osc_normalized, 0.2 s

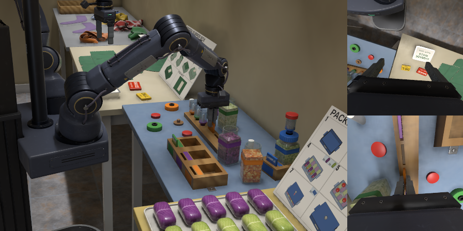R 548 -230 48, 0 0 -100, -98 21 0, 5. L 329 256 285, 0 0 -100, 0 100 0, 110. Base. Camera -404 -1517 742, 48 79 -39, 86 -51 3

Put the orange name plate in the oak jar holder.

[-0.079, -0.083, 0.137, 0.000, 0.000, 0.000, 1.00, 0.000, 0.000, 0.000, 0.000, 0.000, 0.000, -1.00, 0.000, 0.000, 0.000]
